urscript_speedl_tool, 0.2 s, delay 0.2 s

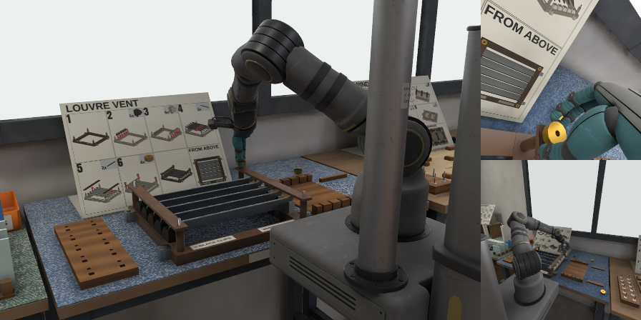R -4 328 1191, 0 100 0, 4 0 100, 27, tips 11 19 105, 20 58 105, 5 58 106. Base. Camera 421, 0 26 96, 100 1 0

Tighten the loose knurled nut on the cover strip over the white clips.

speedl(in_tool([0.000, 0.000, 0.000, 0.00, 0.00, 0.00]), a=5)
rq_move(116)
set_thumb([0.000, 0.000, 0.000])
set_index([0.000, 0.000, 0.000])
set_middle([0.000, 0.004, -0.005])
set_base([0.000, 0.000, 0.00])
